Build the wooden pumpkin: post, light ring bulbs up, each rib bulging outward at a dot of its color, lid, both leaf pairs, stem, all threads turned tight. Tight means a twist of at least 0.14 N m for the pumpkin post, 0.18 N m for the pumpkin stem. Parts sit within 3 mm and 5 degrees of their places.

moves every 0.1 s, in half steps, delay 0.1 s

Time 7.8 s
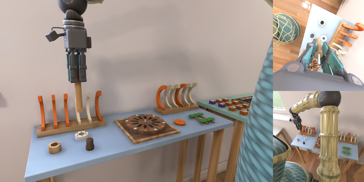C514 R450524390499600500440499580018e557419388

R601488559497402497500e613532596
R603494559499402497500e614542595
R601504559498402499500
R601510559498402499500
R599516558499402497500
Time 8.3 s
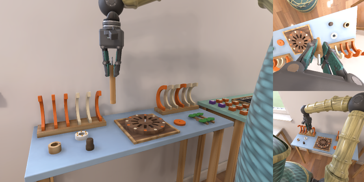C514 R477522407499600500400499499018e588427413

R597524557499402497500e607566561
R596536556499402497500e604574557
R592546555498404499500e599576549
R581562545498414499500e585572541
R565574536500430500500e564568534
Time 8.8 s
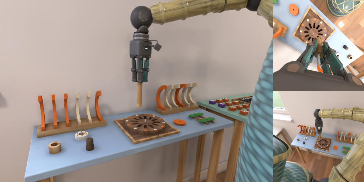C514 R504532423499600500440500420018e618446430

R538574523501454498500e531550524
R516562509501478498500e506532516
R506534502
R503508499
R501498498
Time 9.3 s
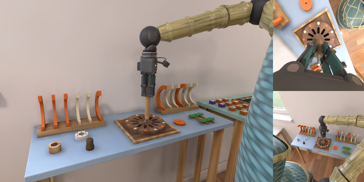C514 R511547427500600501466501406018e627458436

R496500498
hold
R494500499
R492500499
R489502500
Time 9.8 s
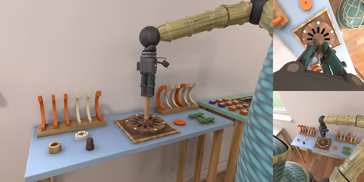C514 R511547427500600501466501406018e626458436

R494506499
R498508499
R500510500499500502500
R501510503497500501500
R501510503497500501500
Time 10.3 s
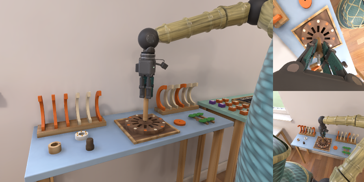C514 R509549427499600500466500406018e624458436

hold
R500500500
hold
hold
R500500500500542500506
R500500500500586500500e496478489
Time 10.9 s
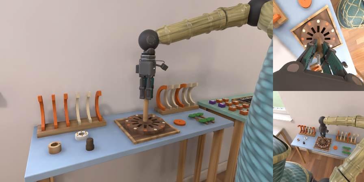C514 R510550428499600499465499406018e625459437

R500500500500602500500
R500500500500602500500e492468483
R500500500501602498500
R500500500501604498500e486464481
R500500500501606498500
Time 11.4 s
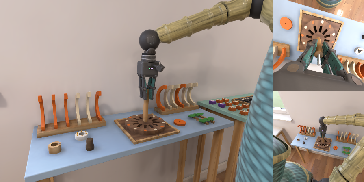C514 R510550428498600499405498470019e623451432

R500500500502606501500e484458476
R500500500503606499500
R500500500501608498500e478456471
R500500500500608500500
R502500501500608500500e474452465
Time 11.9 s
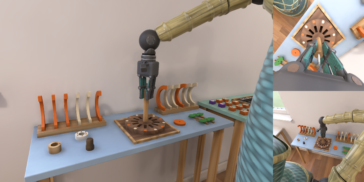C514 R510550428498600501424498565019e618440426

R502500501501610498500
R500498500501612498500e462448457
R500498500501612498500
R500498500500612500500e455446448
R500498500502616501500e451446442
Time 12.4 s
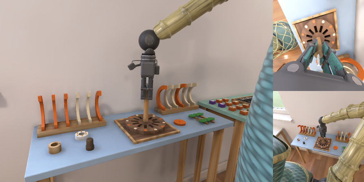C514 R510551428499600500519500598019e609426414

R500498500503616499500
R500498500501616498500e440450433
R500498500501618498500
R502498501501618498500e434458430
R500498500501618498500
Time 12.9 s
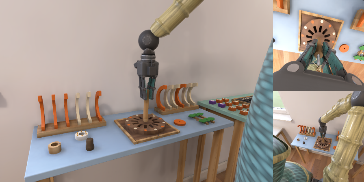C514 R510551428499600500596501526019e594412397

R500498500500616500500
R500498500501616498500e430476429
R500498500501616498500
R500498500501616498500
R500498500501616498500e428492430
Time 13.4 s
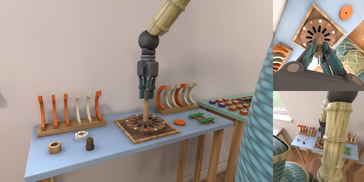C514 R510551428499600499565500424019e575405378

R500498500500616500500
R500498500500616500500
R498498499501586498500
R498498499503538499500e474502474
hold
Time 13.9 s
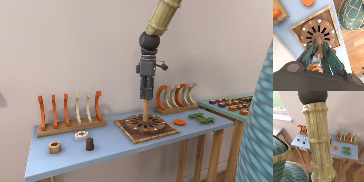C514 R510551428499600499469498405019e556405360

hold
hold
R498500499500500500500
hold
hold
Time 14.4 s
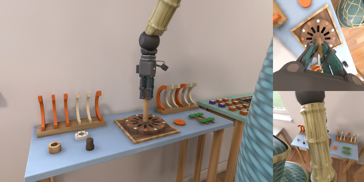C514 R510551428499600499465499406019e556404360

hold
R500500500500500500511
hold
hold
hold
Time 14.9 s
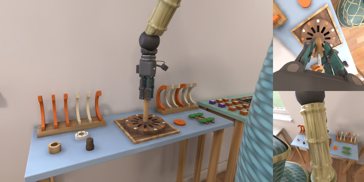C514 R510551428499600499465499406030e556404360

R501498498500486500500
R501498498500444500500
R500500500500404500500e563494557
R502500501500386500500
R502500501500384500500
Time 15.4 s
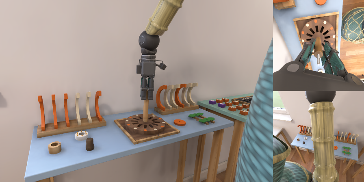C514 R510551428499600499516500401030e563404366

R501500498500384500500e574508571
R500500500500384500500
R502500501500384500500e571520572
R500500500500384500500
R500500500500384500500e571532572
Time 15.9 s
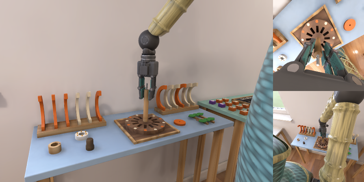C514 R510550428500600500596500471030e582406385

R500500500500384500500
R501500498500384500500e566544570
R499500497500384500500
R500500500500384500500e560552567
R500500500500384500500
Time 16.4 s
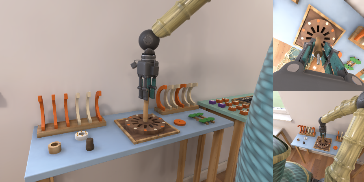C514 R510550428499600501568500574030e601417404

R500502500498384499500e549558558
R499502497498384499500
R498500499500386500500e540556550
R498498499500390500500
R499500497500392500500e531552539
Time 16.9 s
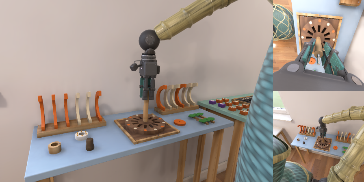C514 R510550428499600501465498594030e614432420

R499502497500392500500
R500500500498394499500
R500500500498396499485e520546528
R499500497499422502500
R499500497499464502500
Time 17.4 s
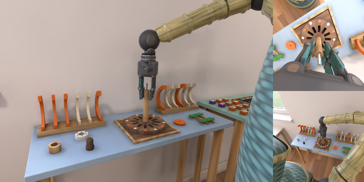C514 R510551428498600500402498522025e621445429

hold
hold
R500498500500530500500
R500498500500574500500e490470483
R500498500501598498500
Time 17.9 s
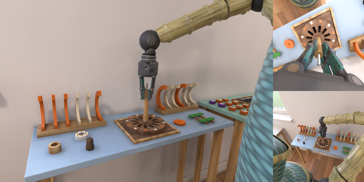C514 R510551428497600500405498530019e621446430

R500498500501606498500e476454470
R500498500501606498500
R500498500500608500500e472450464
R500498500500610500500e469450461
R502498501501612498500e462448456
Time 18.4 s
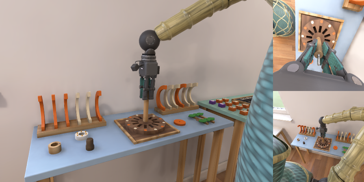C514 R510551428498600500475499597019e615434422

R502498501501612498500
R500498500503614499500e452444445
R500500500503616499500
R502498501501618498500e442446436
R502498501501616498500
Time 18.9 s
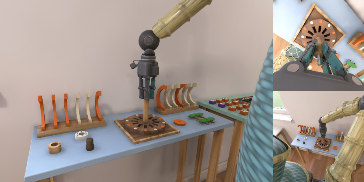C514 R510551428499600501575501566019e603419407

R502498501501616498500e436454431
R502498501501618498500
R500500500501616498500e430466429
R501500498501616498500
R500500500501616498500e429476428
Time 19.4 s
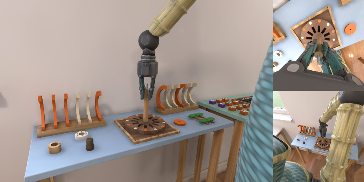C514 R510551428499600499593500462019e586408389

R500498500501618498500
R500498500500618500500
R500498500500616500500e428492430
R500498500501616498500e429498433
R500498500501608498500
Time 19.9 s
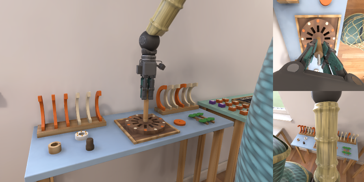C514 R510551428499600499506499400019e567404370

R500498500501566498500
hold
R500498500500502500500
hold
R500498500500500500511
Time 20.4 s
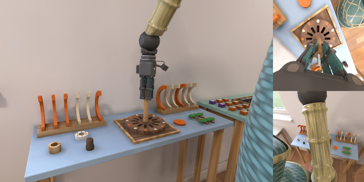C514 R510551428499600499465499406019e557404361

hold
hold
hold
R499500497500490500500
R501500498500450500500
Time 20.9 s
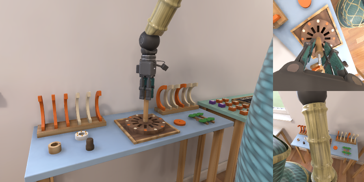C514 R510551428499600499466499406030e557404361

R503500499500406500500e560494554
R502502501500388500500
R500502500500384500500e574504571
R498500499500384500500
R500498500500382500500
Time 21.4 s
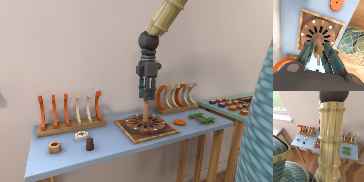C514 R510551428500600499555499417030e571404375

R502500501500384500500e574520571
R500500500499384502500
R500500500499386502500
R500500500500384500500e568536570
R499500497500384500500
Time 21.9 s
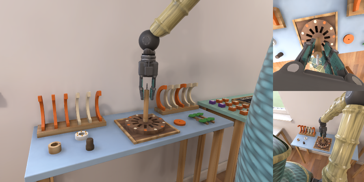C514 R510551428499600500599501513030e591410394

R500500500500384500500e562548568
R501502498500384500500
R499500497500384500500e555556560
R498500499500386500500
R500500500498388499500e543556551
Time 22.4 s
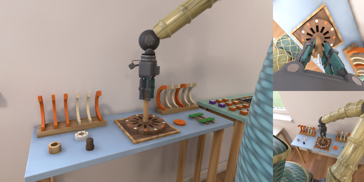C514 R510551428499600501532499595030e607423412

R501500498498390499500
R499500497500390500500e534552543
R499500497500390500500
R500502500500392500500e526550535
R498500499500394500500
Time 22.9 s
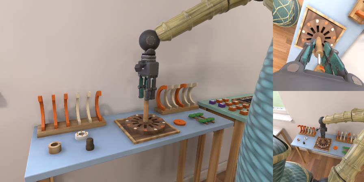C514 R510551428498600501433498574030e617438425

R498500499499394502500e520546528
R498500499500414500484
R501500498500456500500
hold
hold
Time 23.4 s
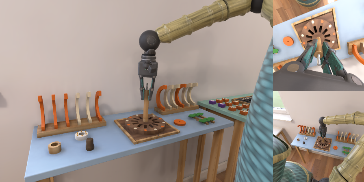C514 R510551428498600500401498513019e622447431

R500498500500522500500
R500498500500564500494e490480487
R500498500500594500500
R500498500500604500500e480458472
R500498500501608498500
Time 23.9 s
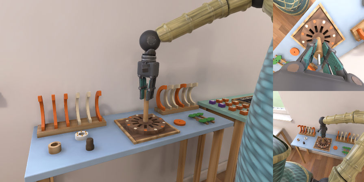C514 R510551428497600500421498561018e620443428

R500498500501610498500e471450466
R500498500500610500500
R500498500500610500500e466448457
R500498500501612498500e461448453
R500498500501614498500
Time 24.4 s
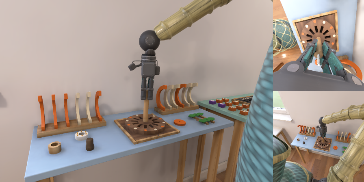C514 R510551428498600500513500599018e612430418

R502498501503616499500e450444444
R502498501503616499500
R500498500501616498500
R500498500501616498500e436454431
R500498500501616498500
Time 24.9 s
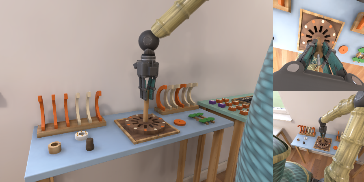C514 R510551428499600500595501532018e598415402

R502498501500618500500
R502498501501618498500e430466429
R500500500501616498500
R500500500501616498500
R501498498501616498500e429484428
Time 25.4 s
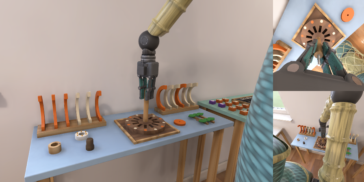C514 R510551428499600499570500429018e580406383

R501498498501616498500
R500498500500616500500
R500498500500614500500e429502433
R498498499501576498500
R500498500501530498500
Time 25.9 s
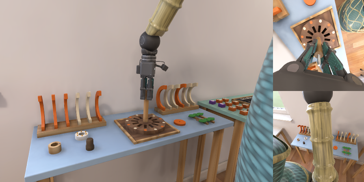C514 R510551428498600499471498404018e561404365

hold
hold
R500498500500500500511
hold
hold
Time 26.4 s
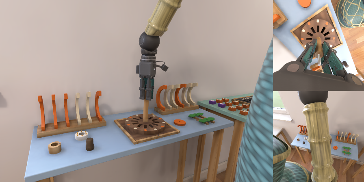C514 R510551428499600499465499406027e558404362

hold
R501500498500496500500
R501500498500458500500
R500500500500412500500e558496553
R502500501500390500500
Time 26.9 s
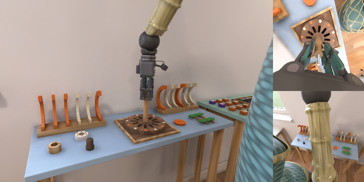C514 R510551428499600499488499401030e560404364

R502500501500384500500e574504571
R499500497500384500500
R500500500500384500500e572516570
R500500500500384500500
R500500500500384500500e571526572
